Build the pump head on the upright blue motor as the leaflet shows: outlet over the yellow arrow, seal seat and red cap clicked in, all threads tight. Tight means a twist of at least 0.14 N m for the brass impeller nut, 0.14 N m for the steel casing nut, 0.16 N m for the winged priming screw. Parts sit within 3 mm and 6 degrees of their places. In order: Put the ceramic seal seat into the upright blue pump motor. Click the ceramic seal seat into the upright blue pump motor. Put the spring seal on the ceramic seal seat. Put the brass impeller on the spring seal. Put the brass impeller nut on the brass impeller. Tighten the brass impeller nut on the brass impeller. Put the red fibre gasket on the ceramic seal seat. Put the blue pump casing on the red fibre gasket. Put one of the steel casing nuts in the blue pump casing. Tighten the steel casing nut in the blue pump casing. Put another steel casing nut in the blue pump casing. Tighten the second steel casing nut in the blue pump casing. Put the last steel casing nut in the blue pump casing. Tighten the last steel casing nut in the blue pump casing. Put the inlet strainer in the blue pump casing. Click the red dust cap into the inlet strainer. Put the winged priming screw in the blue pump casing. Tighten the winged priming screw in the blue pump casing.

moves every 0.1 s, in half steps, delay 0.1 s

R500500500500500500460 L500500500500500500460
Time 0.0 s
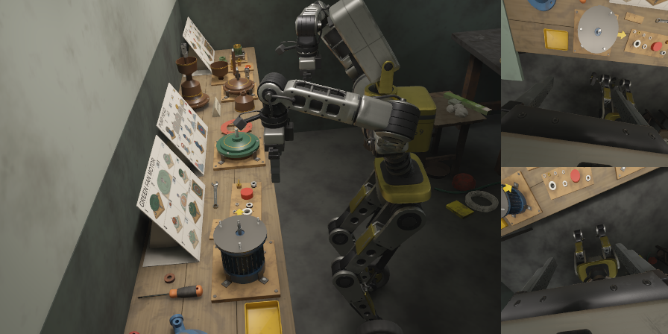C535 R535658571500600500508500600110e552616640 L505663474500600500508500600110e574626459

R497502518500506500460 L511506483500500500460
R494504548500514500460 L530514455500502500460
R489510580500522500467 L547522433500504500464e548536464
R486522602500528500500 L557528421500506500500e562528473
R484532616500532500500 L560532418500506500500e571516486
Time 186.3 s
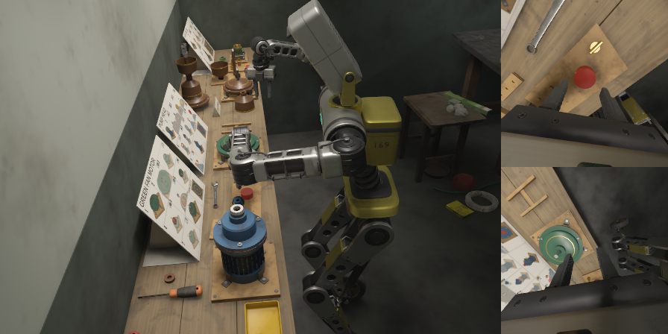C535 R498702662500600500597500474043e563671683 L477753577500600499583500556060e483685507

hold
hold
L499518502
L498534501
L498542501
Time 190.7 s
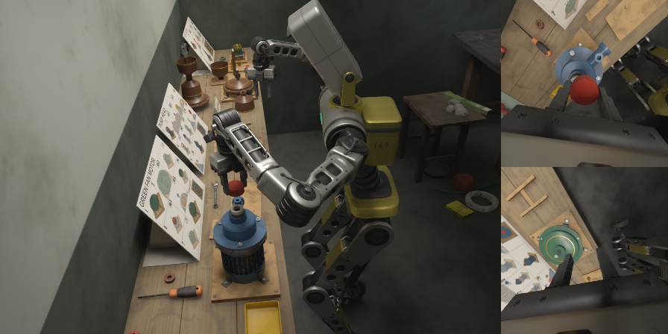C535 R498702662500600500597500474043e563671683 L475690487500600500583500555048e516662436

L499526481
hold
hold
L500500500
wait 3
L499520502
L498538501
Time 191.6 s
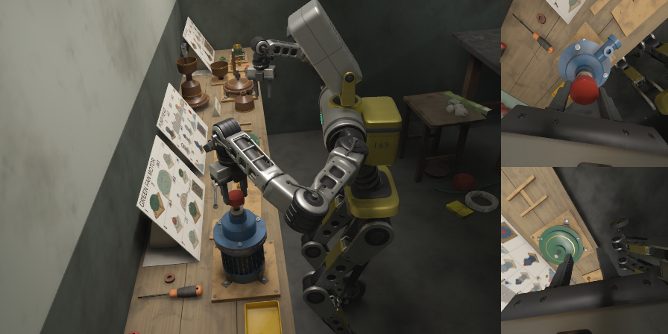C535 R498702662500600500597500474043e563671683 L475694484500600500584500555048e520664433

L500542500
L500534500
L500524500
L500516500
L500514500
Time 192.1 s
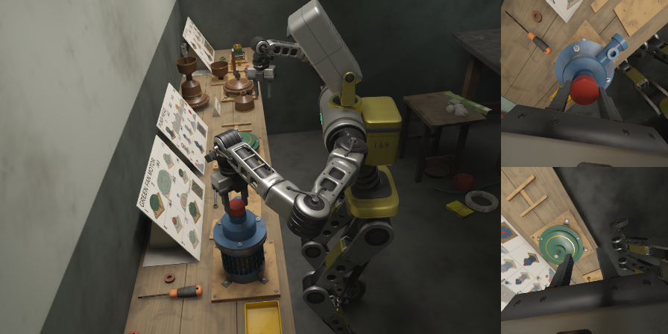C535 R498702662500600500597500474043e563671683 L475703484500600500583500555048e521667432

L500514500
L500514500
L500516500e505498497
L500520500
L500522500
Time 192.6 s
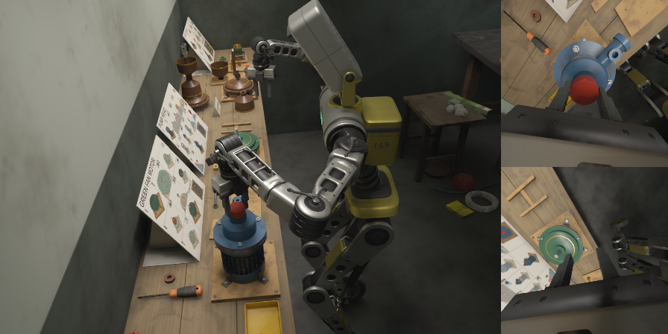C535 R498702662500600500597500474043e563671683 L475706484500600500583500555048e522668432

L500524500
L500522500
L500514500
L500506500
L500502500
L500498500
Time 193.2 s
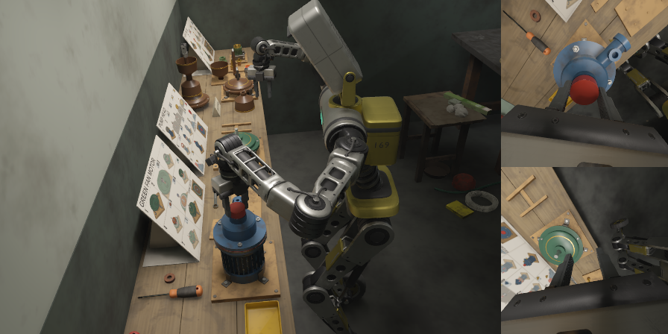C535 R498702662500600500597500474043e563671683 L475706484500600500583500555048e522668432

L500496500
hold
hold
L500500500
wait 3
L500498500500500500513
hold
L500496500
